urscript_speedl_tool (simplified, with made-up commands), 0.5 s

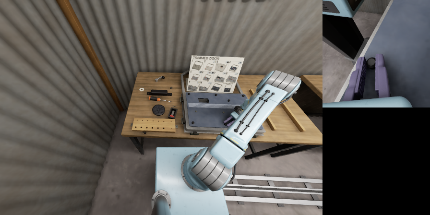R 438 652 334, -80 42 -42, -46 0 89, 16. Base. Head 0 55. Camera 741, 0 82 57, 100 0 0

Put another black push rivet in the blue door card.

speedl(in_tool([0.000, 0.000, 0.000, 0.00, 0.01, 0.00]), a=5)
rq_move(145)
set_base([0.000, 0.000, 0.000])
set_head([0.00, 0.00])
